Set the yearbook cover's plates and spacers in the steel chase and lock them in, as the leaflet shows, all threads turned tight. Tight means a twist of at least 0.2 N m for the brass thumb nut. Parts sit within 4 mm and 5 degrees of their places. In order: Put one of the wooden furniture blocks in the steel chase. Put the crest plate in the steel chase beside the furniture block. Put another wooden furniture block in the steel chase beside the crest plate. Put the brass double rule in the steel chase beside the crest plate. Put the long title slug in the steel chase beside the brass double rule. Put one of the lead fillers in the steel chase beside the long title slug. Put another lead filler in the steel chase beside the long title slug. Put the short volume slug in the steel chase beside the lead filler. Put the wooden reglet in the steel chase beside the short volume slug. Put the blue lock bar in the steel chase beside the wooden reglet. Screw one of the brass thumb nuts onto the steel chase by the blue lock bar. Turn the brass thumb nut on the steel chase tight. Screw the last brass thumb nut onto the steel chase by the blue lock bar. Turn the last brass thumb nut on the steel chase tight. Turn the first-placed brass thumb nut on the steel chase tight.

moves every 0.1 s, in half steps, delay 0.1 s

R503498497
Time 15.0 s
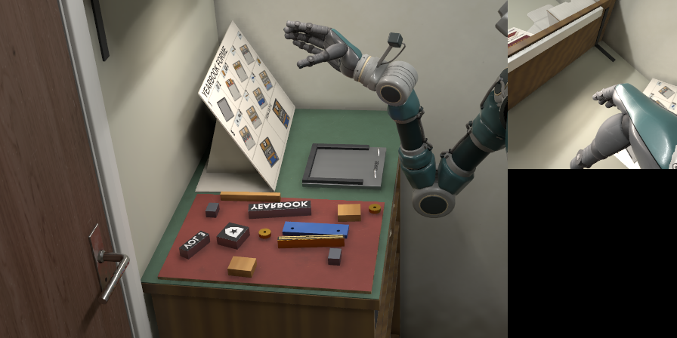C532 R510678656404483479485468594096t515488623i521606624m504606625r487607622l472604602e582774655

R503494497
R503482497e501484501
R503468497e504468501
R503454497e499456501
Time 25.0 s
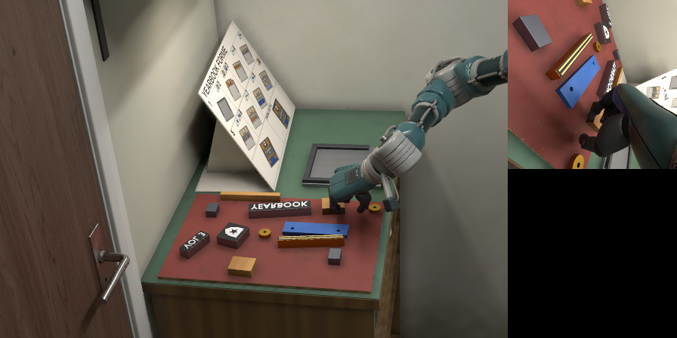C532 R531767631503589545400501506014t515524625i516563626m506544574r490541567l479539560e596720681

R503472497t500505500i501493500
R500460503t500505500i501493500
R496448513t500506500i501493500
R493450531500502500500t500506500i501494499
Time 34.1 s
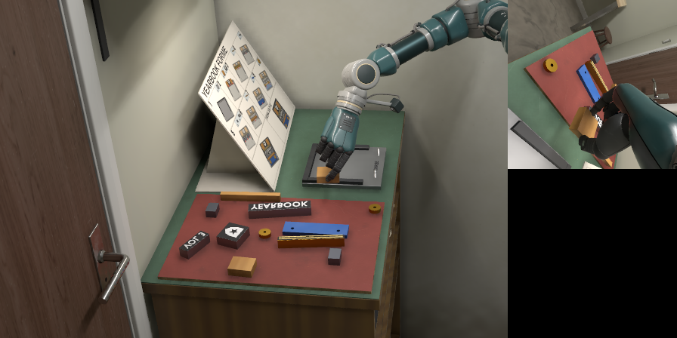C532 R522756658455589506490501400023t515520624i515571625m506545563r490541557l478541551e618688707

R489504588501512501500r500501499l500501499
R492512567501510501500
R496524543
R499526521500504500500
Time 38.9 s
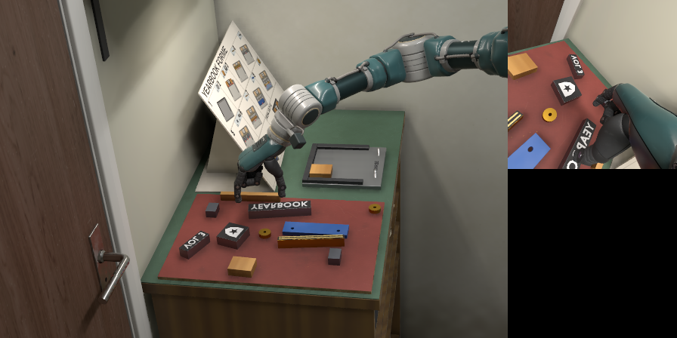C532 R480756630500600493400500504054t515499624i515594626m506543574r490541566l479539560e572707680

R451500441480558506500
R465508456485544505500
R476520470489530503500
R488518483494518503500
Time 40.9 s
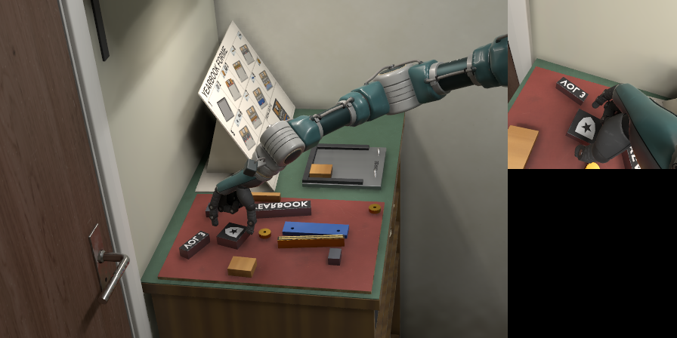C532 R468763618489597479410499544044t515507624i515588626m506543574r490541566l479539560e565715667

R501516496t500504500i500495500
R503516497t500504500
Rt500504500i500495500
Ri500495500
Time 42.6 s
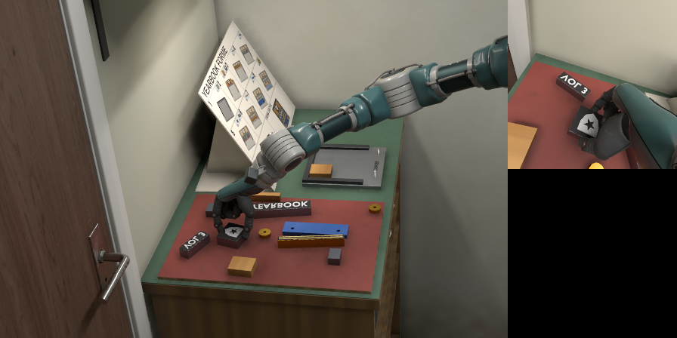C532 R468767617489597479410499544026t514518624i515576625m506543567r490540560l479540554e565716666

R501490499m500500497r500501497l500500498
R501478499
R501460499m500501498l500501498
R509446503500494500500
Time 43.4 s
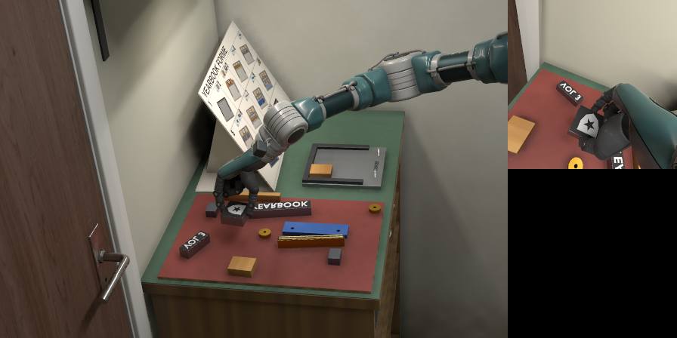C532 R474754622494597478403499523027t514518624i515576625m506545563r490542556l478541551e570709677

R554496545500430500500
R558496546499424499500
R558496546499424499500
R558496546500424500500
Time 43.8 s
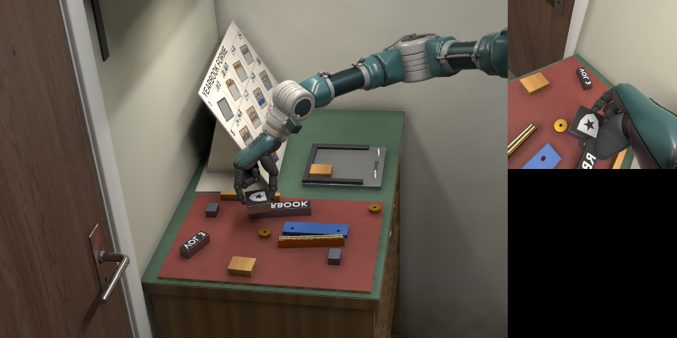C532 R486754632508597478404501470027t514518624i515576625m506545563r490542556l478541551e580705688

R558496546500422500500
R558496546497422500500
R557496545499422499500
R552498546499422499500
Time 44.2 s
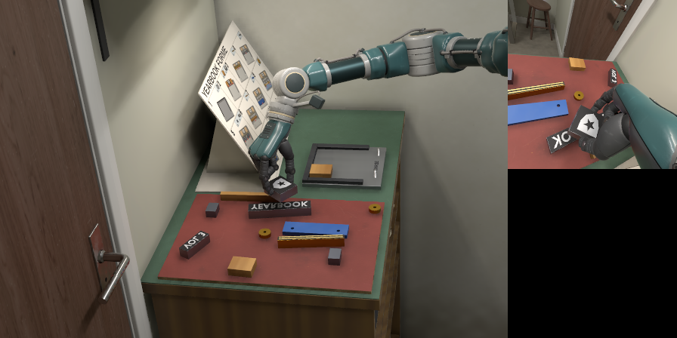C532 R498755643518597486435501424027t514518624i515576625m506545563r490542556l478541551e583705690

R548496545499422499500
R545498548500424497500
R543498548500424497500
R538498550500422497500e458484469
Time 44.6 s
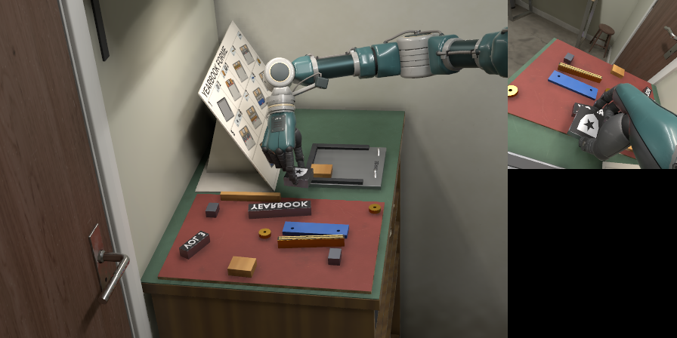C532 R507755654524597498486501401027t514518624i515576625m506545563r490542556l478541551e578704686

R536498550500422497500e457480467
R531496551501422499500e457482467
R530498550501422499500e462482470
R529498551500422497500e468470476
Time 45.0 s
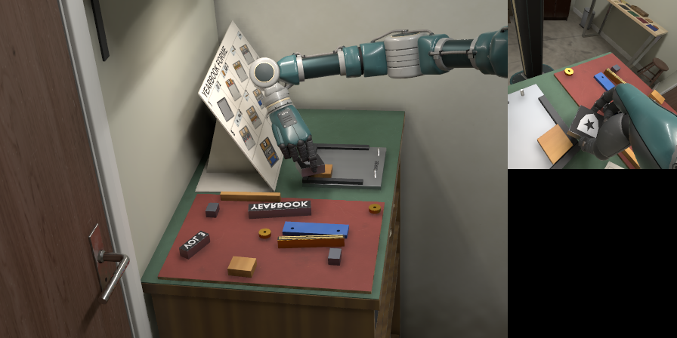C532 R513755667521597511542501409027t514518624i515576625m506545563r490542556l478541551e570700681

R529496554500422497500e477458487
R529494554501424499500e483456498
R529496554501424499500e497460506
R527496550501428499500e499460510
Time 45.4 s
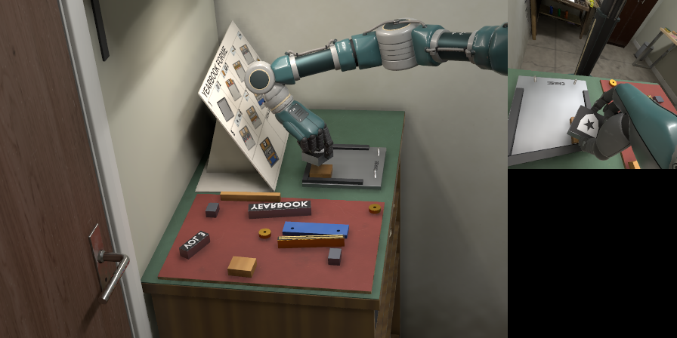C532 R518755679513597521584501446027t514518624i515576625m506545563r490542556l478541551e568692682

R525496543501438499500e506464514
R521506533501452499500e509480511
R515522522501468499500
R509524511501482499500
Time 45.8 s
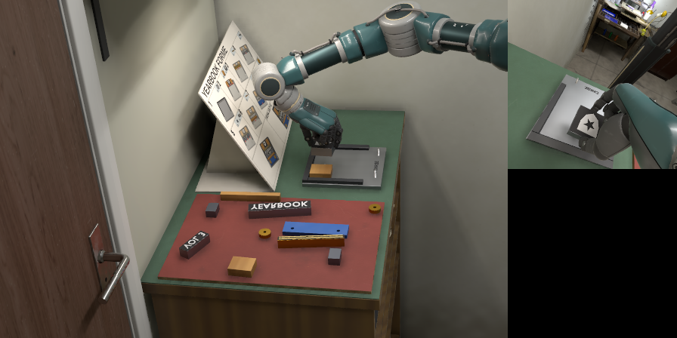C532 R522757688505597525598500480027t514518624i515576625m506545563r490542556l478541551e571687685

R503512503501492501500
hold
hold
hold
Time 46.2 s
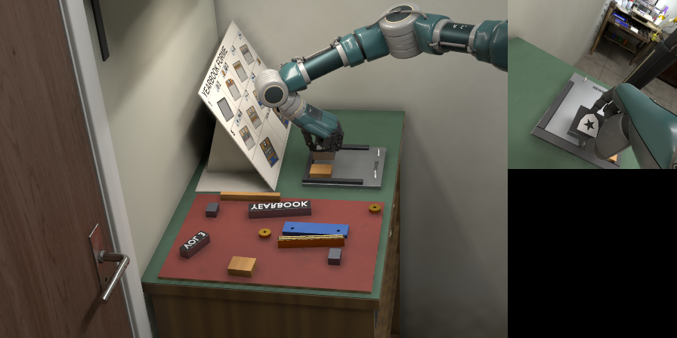C532 R522759688504597525599500483027t514518624i515576625m506545563r490542556l478541551e571688685

hold
R504494496
hold
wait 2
R500500497
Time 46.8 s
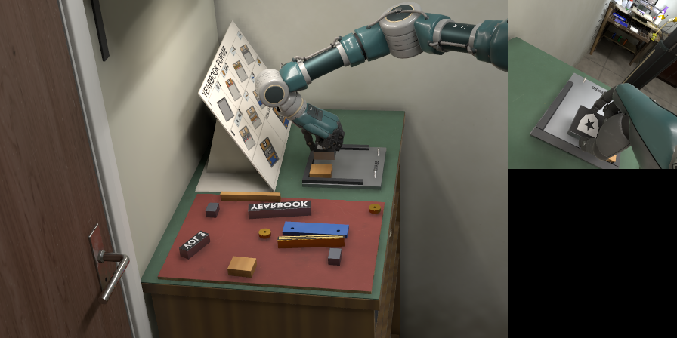C532 R522759688504597525599500483027t514518624i515576625m506545563r490542556l478541551e571687685

R499504499503502500500
R499512499
R500516497
R503520497t507543484r500501499l500501500
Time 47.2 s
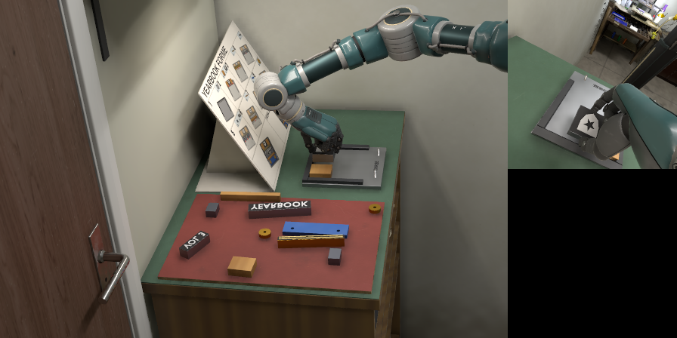C532 R521762688505596526598500482027t514518624i515576625m506545563r490542556l478541551e570689684

R504518496
R501510493
R500502489
R498498490
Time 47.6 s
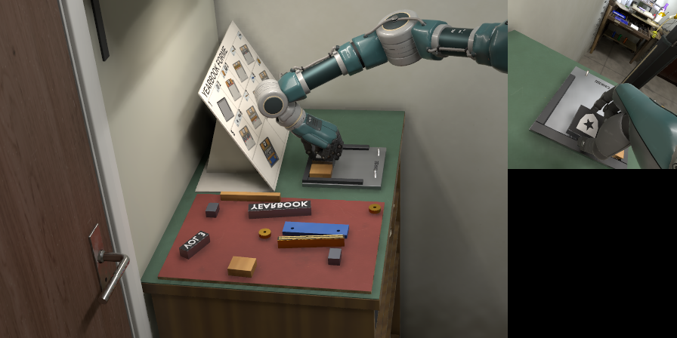C532 R521766687504596526598500482027t516518625i515576625m506545563r490543556l478542551e569691683

R498498496
hold
R500496497t504543484
hold
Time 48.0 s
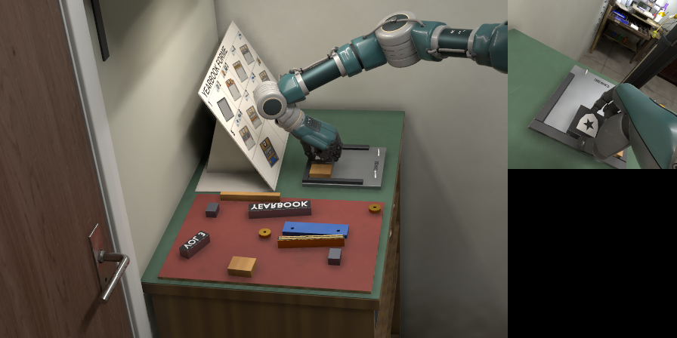C532 R521766687504596526598500482027t516518624i515576625m506545563r490543556l478542551e568691682

hold
R501498499t503533490i505466489
R503500497t501512498i501488498
R503498497t501500500i498501500
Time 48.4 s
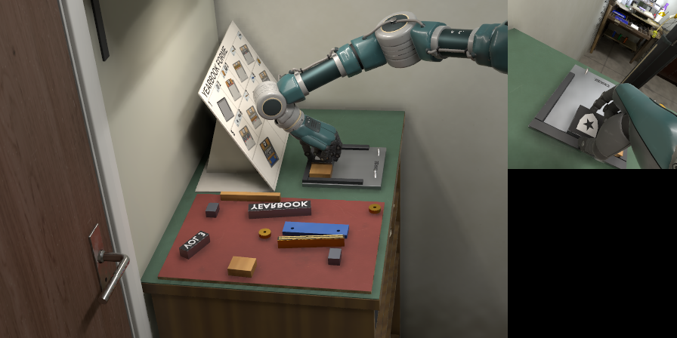C532 R520766687504596526598500482028t516518624i517576626m506545563r490543556l478542551e568692682

R503492497t500499500i498501500
R503478497t500499500i499501500
R501462496t500498500i500501500
R497454483497504500500t500494500i500505500m500500502r500499501l500499501
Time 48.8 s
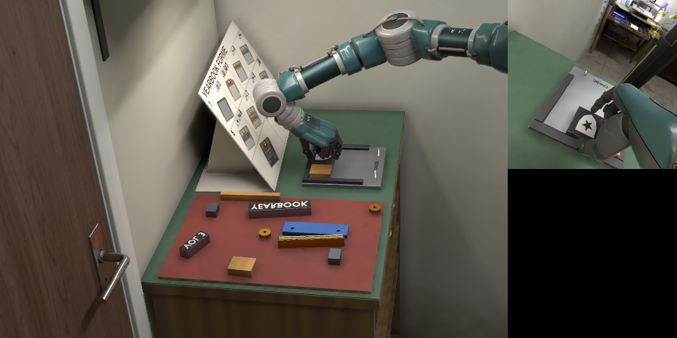C532 R520762687504596526598501482031t516515625i515579626m506545563r490543556l478542551e569690683

R486458465493510502500t500490500i501510500m500499506r500499502l500500503
R474474443489516503500t499487500i500514500m500500506r500498506l500499504e478494477
R462490423482522505500t499488500i500512500m500500506r500499504l501497504e466504463
R455496405479528508500t500493500i500506500m500499505l501498505e468512459
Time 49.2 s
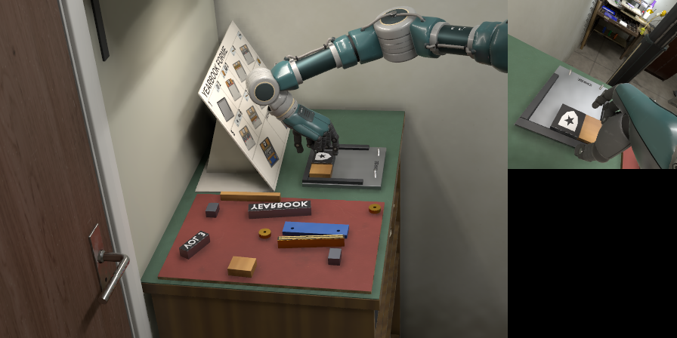C532 R515756676504598518596501471052t515502625i515594626m506544570r490541561l478540555e565688679

R451498391476534511500i500500499m500499504r500500502e468516459
R448498386475540512500
R448498386476548513500r500500502l501500502
R453500390479558516500m500500501r500500502
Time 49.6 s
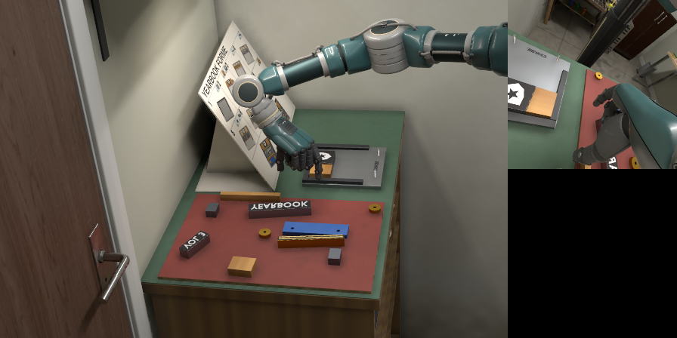C532 R503756651498600500583501445055t515499625i515594625m506543574r490541563l479539559e560692671

R459500398482566519500r500500502l500500501e516516518
R465498415485572519500r500500502e529510536
R471498426489574517500
R475498436493576516500
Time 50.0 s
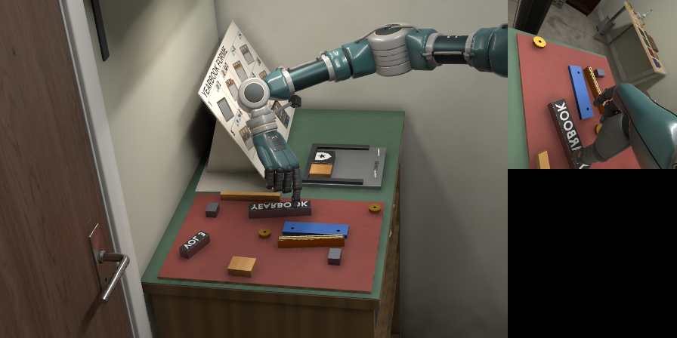C532 R494757632484599495545503411055t515499625i515594625m506543574r490541565l478539560e565694677

R480498443495576514500
R483500448498576514500e529494533
R483500451499574513500e518482522
R483498454500568511500
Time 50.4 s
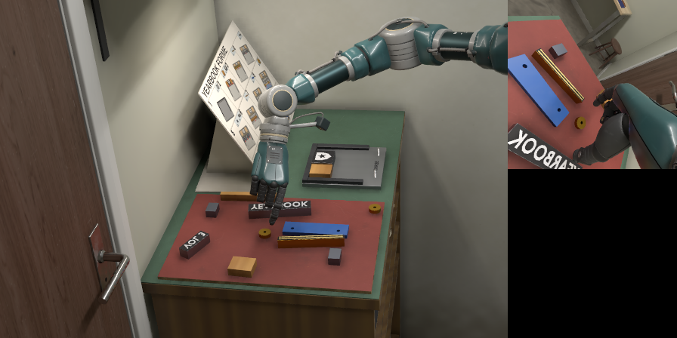C532 R489757621474596505491503400055t515499625i515594625m506543574r490541566l478539560e570693683

R486498457502560510500
R487500458503556511500e491496492
R487500461505556510500e490530482
R486500459505556510500e486556471
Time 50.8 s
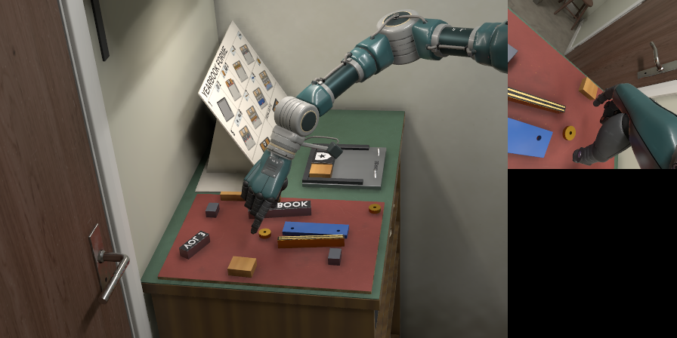C532 R485757613473594519450503413055t515499625i515594625m506543574r490541566l478539560e568692681

R480500457507564510500e473554453
R477500451509572511500e457546429
R476496447510574510500
R474498448512576508500
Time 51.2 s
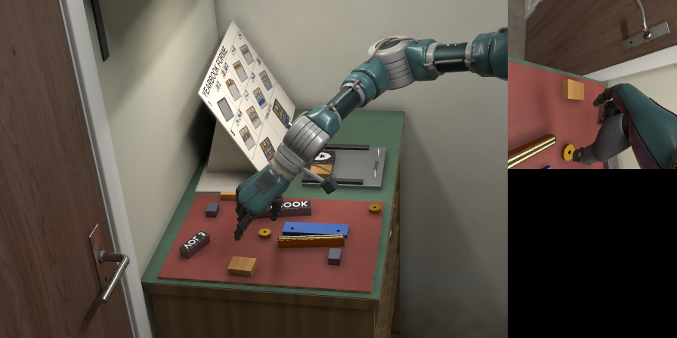C532 R481756604480592535415501448055t515499625i515594625m506543574r490541566l478539560e560702667

R473498450513576507500
R476500450513574504500
R479500455513568501500
R480500462511560500500e470492368
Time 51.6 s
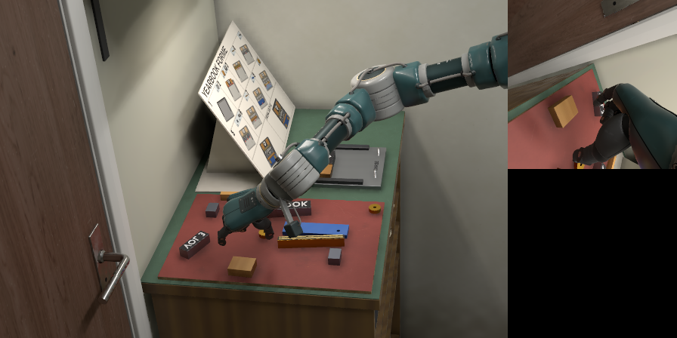C532 R475756594500588547400500499055t515499625i515594625m506543574r490541566l478539560e550705640

R486506471510546501500
R492516482507530501500
R500518492504516498500
R500508497503506500500
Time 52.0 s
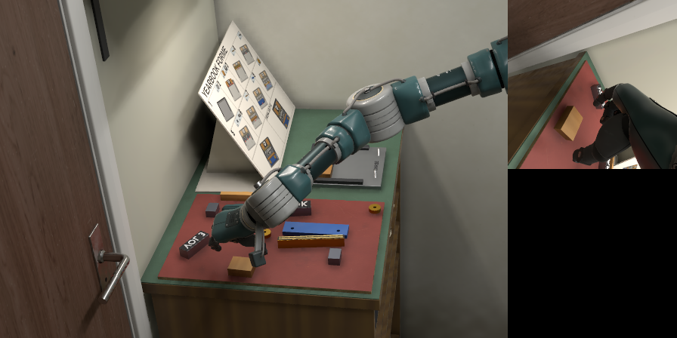C532 R473759590512586549403500524055t515499625i515594625m506543574r490541566l478539560e548705623

hold
R503498500
hold
hold
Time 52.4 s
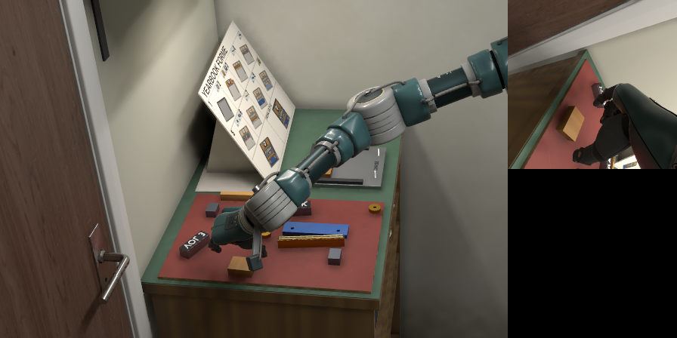C532 R473759590512586550403499524055t515499625i515594625m506543574r490541566l478539560e548705622

Re504512493
Re511532488
Re518544484
Re519544480
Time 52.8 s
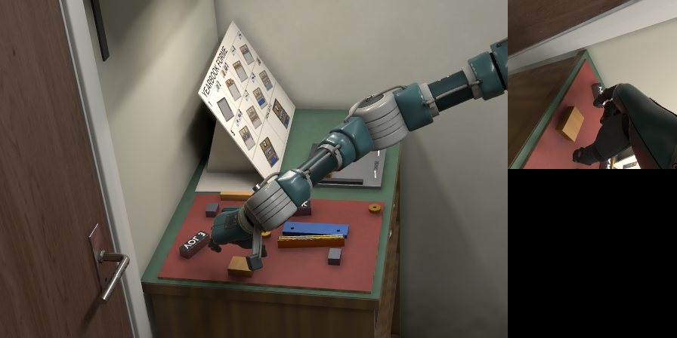C532 R473758590512586549403500524055t515499625i515594625m506543574r490541566l478539560e550710621

R501500499e519540477
Re520540472
R503500500e522538471
Re523534470
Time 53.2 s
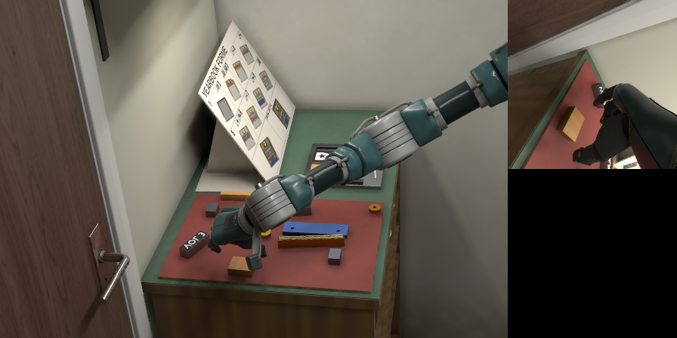C532 R473758590512586549403500525055t515499625i515594625m506543574r490541566l478539560e554719616

R503500500e522530465
R501502499e521526463
Re521524460
Re523520458
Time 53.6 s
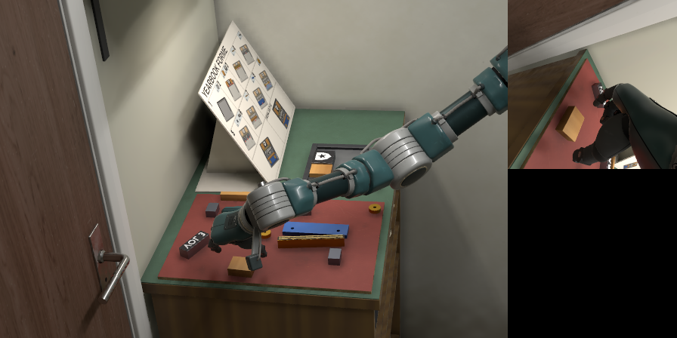C532 R473759590512586549403500525055t515499625i515594625m506543574r490541566l478539560e559726609

R503500500e523516455
Re524512454
Re519506463
hold
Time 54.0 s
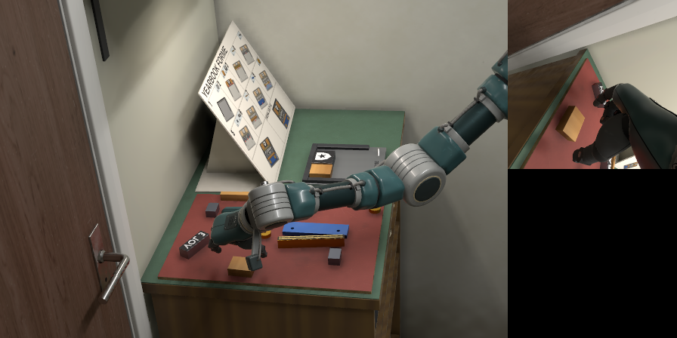C532 R473759590512586549403500525055t515499625i515594625m506543574r490541566l478539560e564729600

hold
R503500500
hold
Ri500497501
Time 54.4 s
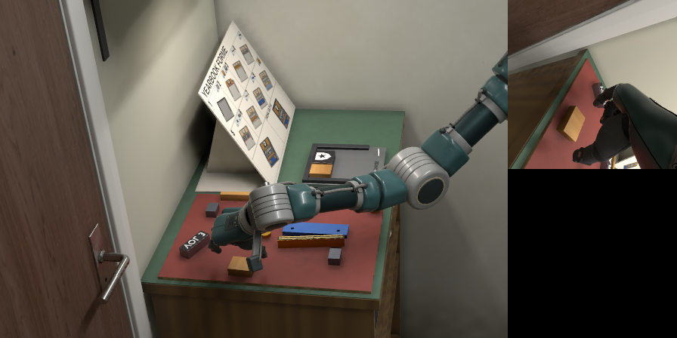C532 R473759590512586549403500524055t515499625i515594625m506543574r490541566l478539560e564729600

R501502499t499504500i500493501
R501510499t500504500i500494500
R503516497e496500510
R504516496t500503500i500496500e496500513
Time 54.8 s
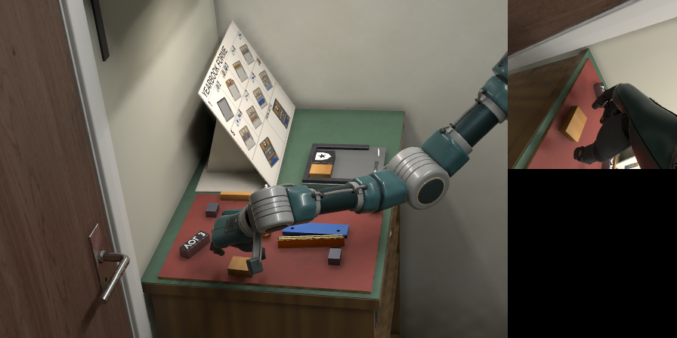C532 R473761589512586550403499524047t515503625i515587625m506543574r490541566l478539560e564729600

R503516500t500503500i500495500e496498510
R501514499t500503500i500495500e499496510
R503516500t500503500i500495500e496498510
R503514500t500503500i500495500e495498509
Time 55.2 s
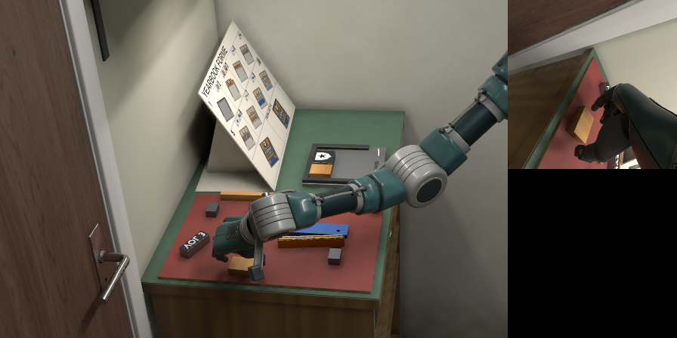C532 R473764589512586550403499524041t515506625i515581625m506543574r490541566l478539560e563729602

R501510499t500503500i500495500e499496504
Rt500503500i500495500
Rt500503500i500495500
R504500498t500503500i500495500
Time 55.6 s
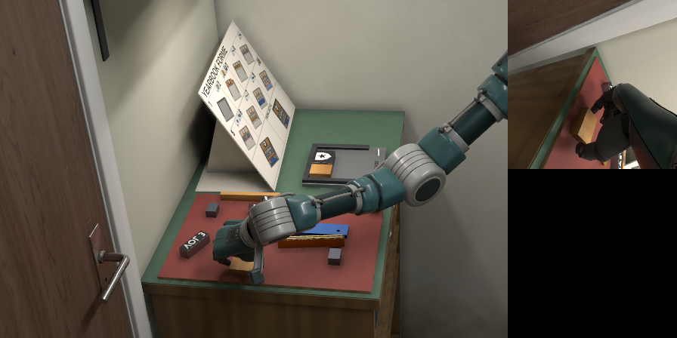C532 R473766589512586549403499524034t515510625i515575625m506543574r490541566l478539560e563729603

Rt500504500i500495500
R503500500500498500500t500504500i500499500
Rt501505500i501494499m500500499l501500499
R503498500t501513499i502486497m500500497r500500498l501500497
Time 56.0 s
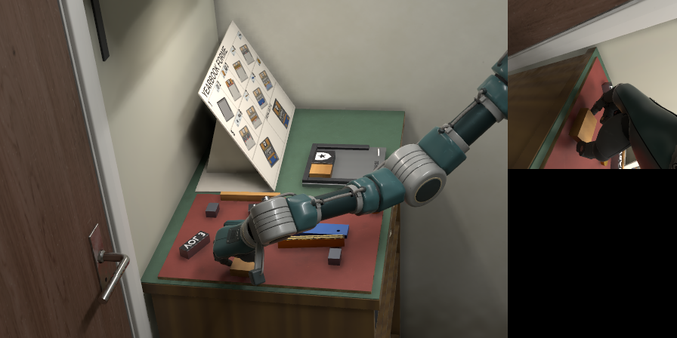C532 R473766589512586550403499523032t515511625i515573626m506543574r490541566l479539560e563730603

Rt501520497i502479495r500500497
Rt501520497m500500497r500500497l501500497
R501500499t501522497i502479495m500500497r500500497l501500497e493494504
R501496499m500500497r500500497e492492509
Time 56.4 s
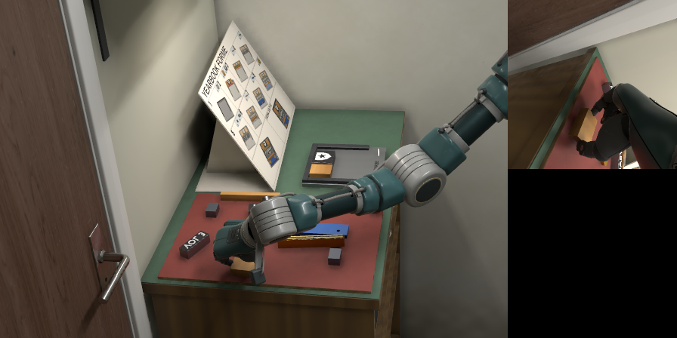C532 R473766589511586549403499523030t515512625i514572625m507543570r490541562l479539556e563729604

R501490501m500500497r500500497l500500498e490492510
R503476500e489488512
R503462500m500500497r500501497l500500498e485484516
R507448510e484486532
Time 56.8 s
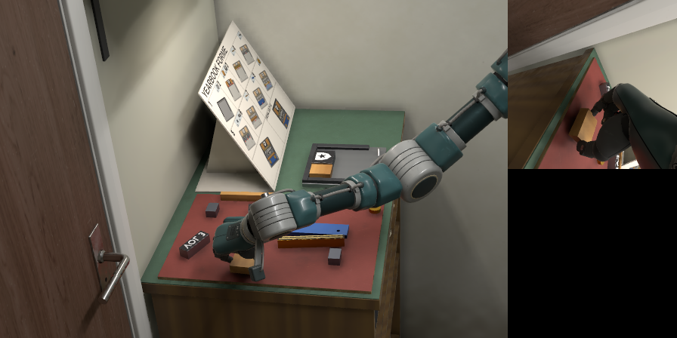C532 R473762589511586550403499523030t515512625i514571625m507543567r490541559l479539553e561728607

R518442525m500500497l500501498e485492551
R531454546e490502578
R542476567i504479494m500501498r499501499l500501499e500512596
R554496586e522528603
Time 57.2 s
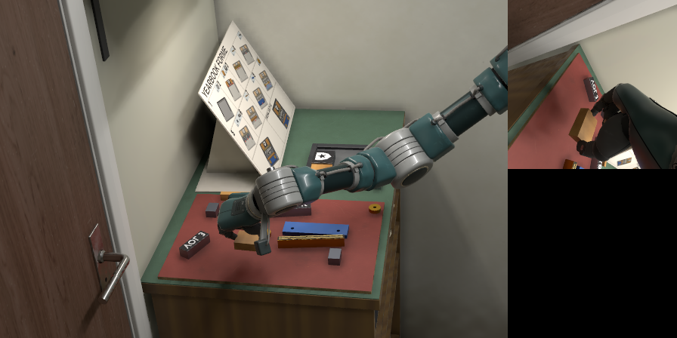C532 R479753598511586550403499523030t515512625i514571625m507544563r490542557l478540552e560729623

R563500600e539538602
R567502607t501522496m500501500r500501499l500501499
R569500608
R569500608
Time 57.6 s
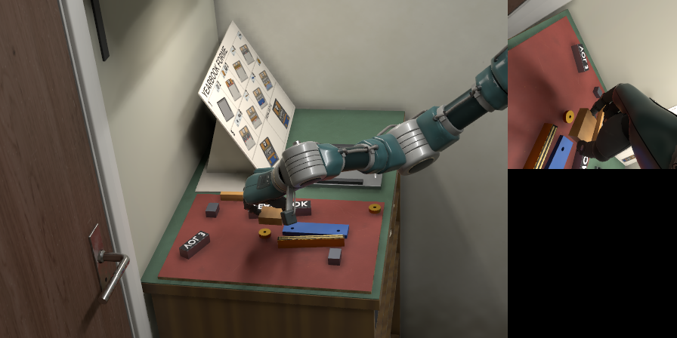C532 R492754621511587549403499523031t515512624i516571625m507545563r490543556l478541551e571737645

R567500610501502499500
R567502610
R569500608
R567500607
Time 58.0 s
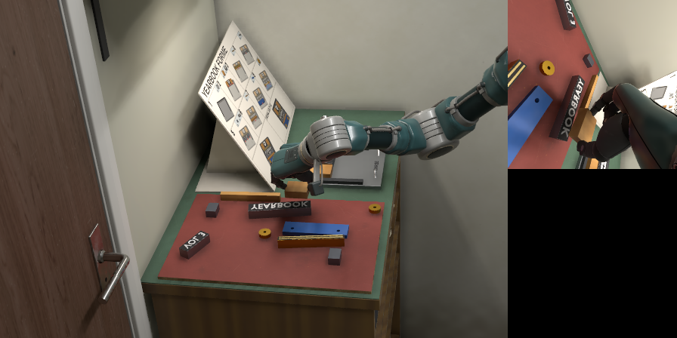C532 R506755644512587549403500524031t515512624i516571625m507545563r490543556l478541551e586740664

R566500605
R566500605
R568500605
R566500605
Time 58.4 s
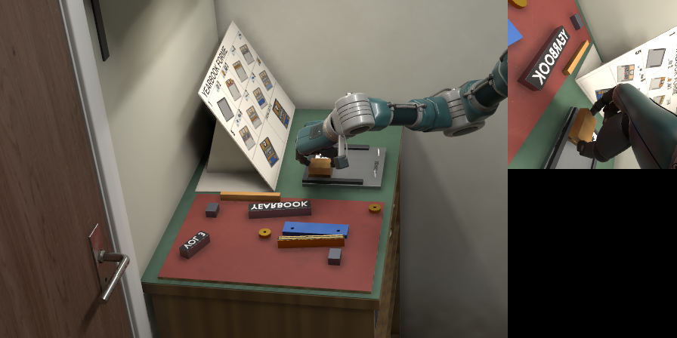C532 R521756668513587548403500524031t515512624i516571625m507545563r490543556l478541551e606736682

R564498604t503522497
R558500593
R551502578
R536512555
